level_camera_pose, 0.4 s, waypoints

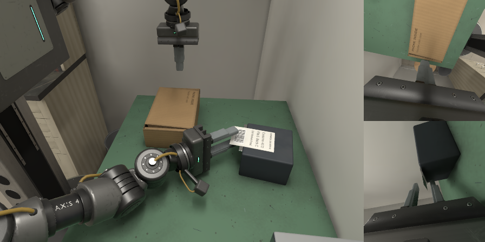R 107 397 439, 89 0 45, 0 100 0, 30. L -17 316 676, 0 100 0, -99 0 13, 0. Base. Camera 474, -2 61 79, 100 3 0
R527599360589500545500600500030 L496579419500600500401500513000 B500500500

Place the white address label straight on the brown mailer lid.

R527599360589500545500600500000
